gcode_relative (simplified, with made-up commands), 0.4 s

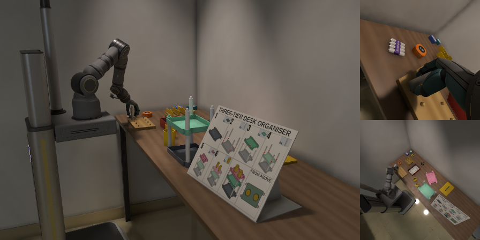R 394 332 44, -1 0 -100, 96 27 0, 26, tips 13 21 104, 18 59 105, 4 59 105. Base. Camera -263 -1693 580, 42 87 -26, 90 -44 -2

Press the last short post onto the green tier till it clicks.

G91 G1 X-0.7 Y0.3 Z-1.0 A0.0 B0.0 C0.0 S22.5
M100 (thumb) 0.0 -0.2 0.5
M100 (index) 0.0 -1.1 0.5
M100 (middle) 0.0 -2.9 0.5
